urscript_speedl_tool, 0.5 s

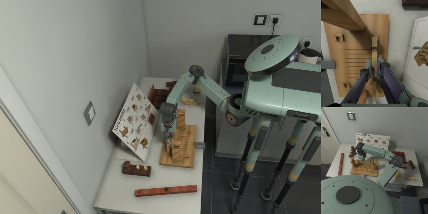R -22 1139 917, -1 100 -2, -99 0 16, 9. Base. Camera 1227, -5 69 72, 100 7 0

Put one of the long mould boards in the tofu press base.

speedl(in_tool([-0.001, 0.005, -0.006, 0.00, 0.01, 0.00]), a=5)
rq_move(255)
set_base([0.000, 0.000, 0.000])
